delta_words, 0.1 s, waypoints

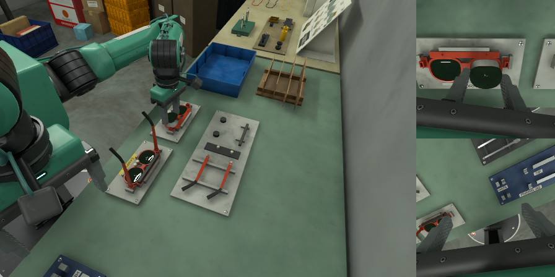R -187 325 159, 0 100 0, -58 0 -81, 110. L -95 511 593, 1 100 0, -50 0 -86, 49. Base. Camera 1343, 4 72 69, 100 -5 0

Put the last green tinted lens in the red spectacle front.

R right 0 tipaway 0 L right 3 down 16 close 1 B501500500
